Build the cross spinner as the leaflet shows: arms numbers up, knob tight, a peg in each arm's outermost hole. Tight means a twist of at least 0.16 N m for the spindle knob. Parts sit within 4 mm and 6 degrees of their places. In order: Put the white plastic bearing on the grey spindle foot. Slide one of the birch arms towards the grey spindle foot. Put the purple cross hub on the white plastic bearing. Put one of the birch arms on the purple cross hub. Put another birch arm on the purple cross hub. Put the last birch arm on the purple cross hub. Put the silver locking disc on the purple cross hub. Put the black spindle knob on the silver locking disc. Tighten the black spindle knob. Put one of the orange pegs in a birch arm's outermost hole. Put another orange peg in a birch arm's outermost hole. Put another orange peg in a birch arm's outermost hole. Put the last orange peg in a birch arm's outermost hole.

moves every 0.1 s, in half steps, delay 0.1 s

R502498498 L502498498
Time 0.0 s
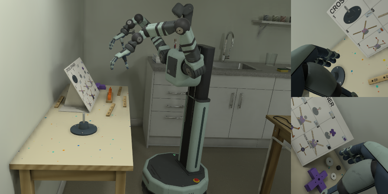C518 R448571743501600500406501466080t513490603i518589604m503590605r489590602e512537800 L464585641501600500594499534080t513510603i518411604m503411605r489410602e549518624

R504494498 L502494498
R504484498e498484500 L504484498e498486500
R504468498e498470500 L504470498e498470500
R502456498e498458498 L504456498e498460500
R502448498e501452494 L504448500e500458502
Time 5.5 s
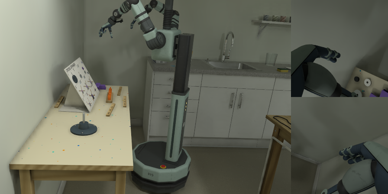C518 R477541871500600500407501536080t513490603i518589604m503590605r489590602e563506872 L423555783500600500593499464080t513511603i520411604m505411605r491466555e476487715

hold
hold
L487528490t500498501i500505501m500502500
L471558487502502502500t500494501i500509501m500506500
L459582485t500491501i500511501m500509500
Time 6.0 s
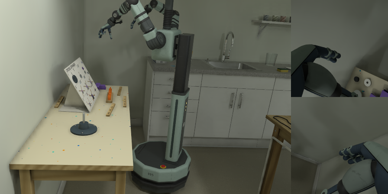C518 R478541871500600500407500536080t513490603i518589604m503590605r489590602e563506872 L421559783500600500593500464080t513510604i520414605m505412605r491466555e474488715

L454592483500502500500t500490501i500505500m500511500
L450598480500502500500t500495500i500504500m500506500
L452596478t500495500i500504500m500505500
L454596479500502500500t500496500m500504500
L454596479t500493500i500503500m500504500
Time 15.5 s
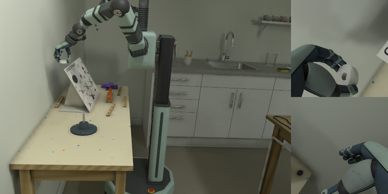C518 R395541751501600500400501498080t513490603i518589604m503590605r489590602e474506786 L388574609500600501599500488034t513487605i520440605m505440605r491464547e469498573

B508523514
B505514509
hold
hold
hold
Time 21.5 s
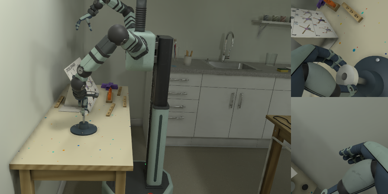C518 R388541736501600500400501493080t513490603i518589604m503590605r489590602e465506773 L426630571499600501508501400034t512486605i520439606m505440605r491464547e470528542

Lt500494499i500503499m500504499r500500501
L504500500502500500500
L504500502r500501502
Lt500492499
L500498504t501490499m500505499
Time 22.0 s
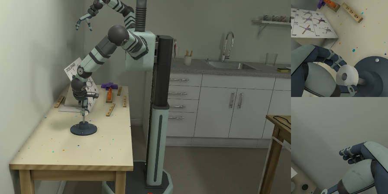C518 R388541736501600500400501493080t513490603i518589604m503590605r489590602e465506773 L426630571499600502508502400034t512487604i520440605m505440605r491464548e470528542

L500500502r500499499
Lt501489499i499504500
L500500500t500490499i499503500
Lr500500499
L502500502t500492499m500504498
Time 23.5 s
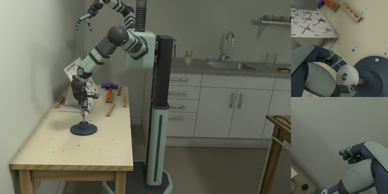C518 R388541736501600500400501493080t513490603i518589604m503590605r489590602e465506773 L426631571499600502508502400034t513487605i520440606m505440605r491464548e470529542

Lt500493499r500501502
Lt500490499i500503500m500504499r500500501
L502504502498500498500t500487498i499504499m500505498r500499500
L502514502t501486498r500499498
L502524502498500498500i499504499
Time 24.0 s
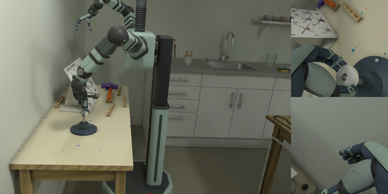C518 R388541736501600500400501493080t513490603i518589604m503590605r489590602e465506773 L426631571500600502508502400034t512487604i520440605m505441605r491465549e469529542

L502530502t501485498m500506499
L502534502t501483497i500506499m500507498
L502534502t501482497
L502530502t501483497
L502522502t501486498i499504499m500506498
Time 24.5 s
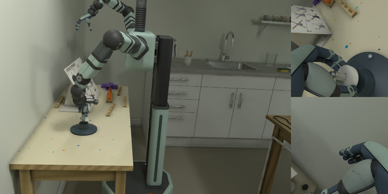C518 R388541736501600500400501493080t513490603i518589604m503590605r489590602e465506773 L426640571501600501508501400033t512487604i520441605m505441605r491464547e464534542

L504512502
Lt501488499i499503500m500505499
Lt501488498
Lm500504499
Lt501489498
Lt501494500i500501500m500502500
Lt500500501i500500499m500500501
L502498500t500501500i500499500m500499500
hold
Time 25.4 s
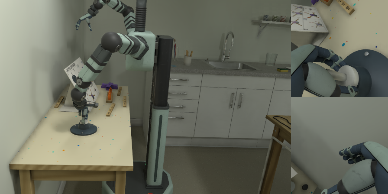C518 R388541736501600500400501493080t513490603i518589604m503590605r489590602e465506773 L426643571501600501508501400036t512489605i520441605m505441605r491464547e463536542

L502500500t500500499i500498500m500498499
Lt500501500i500498500m500498500
Lt500505500i500494500m500493500r500500501
Lt500507500i500489500m500489501r500501504
Li500490500m500490501
Lt501502500r500501505
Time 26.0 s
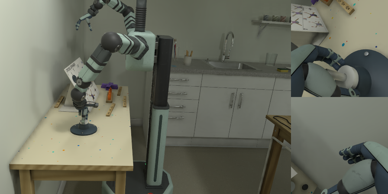C518 R388541736501600500400501493080t513490603i518589604m503590605r489590602e465506773 L426643571501600501508501400050t512495604i520432605m505431605r492465549e463536542

Lt501499500r500501504
Lr500501504
hold
Lt500499500
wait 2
L502498500
L502496500
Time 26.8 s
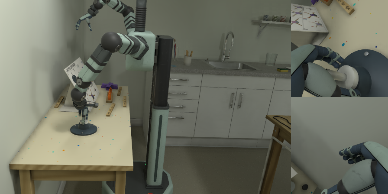C518 R388541736501600500400501493080t513490603i518589604m503590605r489590602e465506773 L426643571501600501508501400054t513494604i520428605m505428606r492466555e463536542

L502482500
L502460502
L502446502
L502440500e528466499
L495438506500498500500
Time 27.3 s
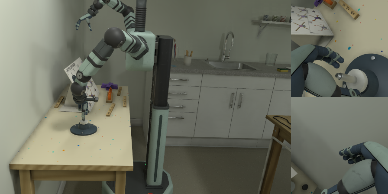C518 R388541736501600500400501493080t513490603i518589604m503590605r489590602e465506773 L426634571500600501508501400054t513494604i520428605m505428606r492466555e466531542

L484438514
L465436526498496500500
L445434540498494502500
L430440550500492500500
L423452556500492500500
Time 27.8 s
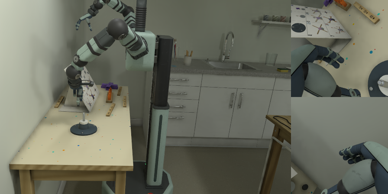C518 R388541736501600500400501493080t513490603i518589604m503590605r489590602e465506773 L416617578500600500512500401054t513494604i520428605m505428606r492466555e469522544

L443470542500494500500
L476488519
L498498504
L504498500502500502500
L504498498
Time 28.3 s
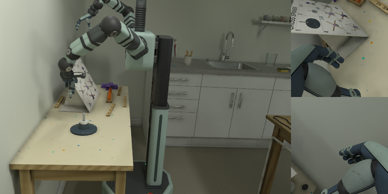C518 R388541736501600500400501493080t513490603i518589604m503590605r489590602e465506773 L406612585501600500516500401054t513494604i520428605m505428606r492466555e461520548

Lt500499500i500501500
L476498515500498500500t500496500i500504500m500504500
L441498540500496500500t500495500i500505500m500505500
L421510555500492500500t500495500i500505500m500505500
L417526561500492502500t500495500i500505500m500506500
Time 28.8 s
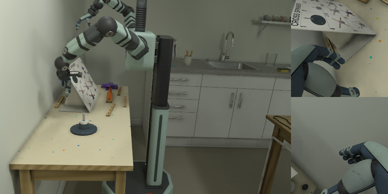C518 R388541736501600500400501493080t513490603i518589604m503590605r489590602e465506773 L401612588500600500517500401048t513492604i520431605m505431606r492466555e456520551

L425542558500492502500t500496500i500505500m500506500
L434556553500492502500t500496500i500505500m500506500
L443564556500492502500t500496500i500505500m500506500
L454562567t500496500i500505500m500506500
L469556581500496502500t500496500i500505500m500506500
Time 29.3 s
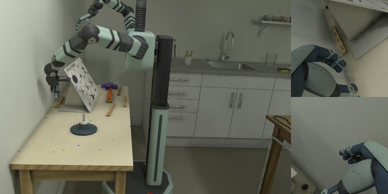C518 R388541736501600500400501493080t513490603i518589604m503590605r489590602e465506774 L379626606501600500525500403032t513485604i520439605m505440606r492466555e436531562

L482550590t499496500i500505500m500506500e456550547
L493546576t499496500i500505500m500506500e467544541
L498546550t500496500i500505500m500506499
L499534524t500495500i500505500m500506499
L501514506t500495500i500505500m500506500
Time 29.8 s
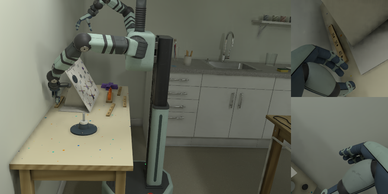C518 R388541736501600500400501493080t513490603i518589604m503590605r489590602e465507773 L375640625500600500526500403018t513479604i520447605m505449605r492466555e425543574

Lt500495500i500505500
L504498498t500495500i500505500m500505500
Lt500495500i500506500m500505500
Lt500495500i500506500
Lt500496500
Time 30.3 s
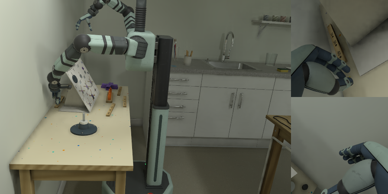C518 R388541736501600500400501493080t513490603i518589604m503590605r489590602e465506773 L375641625500600500526500403003t513472605i520454606m505457606r492466555e424544575

Lt511496500i502491502m501496502r500500501
Lt530482492i505462500m502472506r500501513
Lt539469480i504438488m501441500r497479540
Lt530458468i502438477m498427483r495436540
Lt507457463i499459476m497442475r494417516
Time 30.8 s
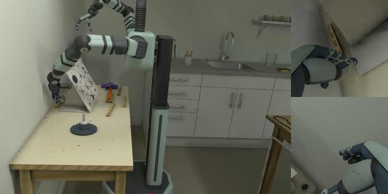C518 R388541736501600500400501493080t513490603i518589604m503590605r489590602e465506773 L375641625500600500526500403023t548450594i525410603m507417611r490461584e424544575

Lt494470475i497481484m497473483r497434490
Lt493487488i497497496m499490492r499471484
Lt496499500i495509509m499503502r500492493
Lt498512508i492534522m499535516r500515509
Lt491524511i492560522m500574504r503558511
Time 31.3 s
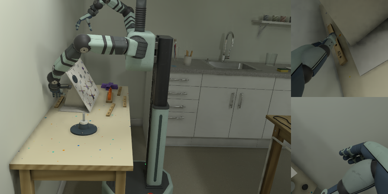C518 R388541736501600500400501493080t513490603i518589604m503590605r489590602e465506773 L375641625500600500526500403020t549415564i521387589m504378592r486383587e424544575

Lt481534507i496564511m501579473r506580483
Lt474537497i499543501m502551457r505563461
Lt479527493i500517498r504527459
Lt489515495i500504499
Lt494506497i500502500m500501497
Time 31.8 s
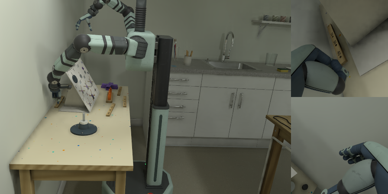C518 R388541736501600500400501493080t513490603i518589604m503590605r489590602e465506773 L375641625500600500526500403000t523459569i514456606m505463564r492466560e424544575

L502500500r500500498
L499502508506502505500t498502500i500503499
L496506520511502511500t498501500
L493512529516502520500
L489514539519504524500
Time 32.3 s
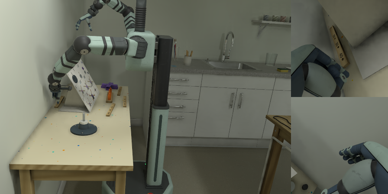C518 R388541736501600500400501493080t513490603i518589604m503590605r489590602e465506773 L374642628494600505525506403000t518463568i514460605m505463563r492466556e424546575

L487516543521504527500
L485516545523504527500
L487514543521504527500
L489514539519502524500
L493510529516502520500
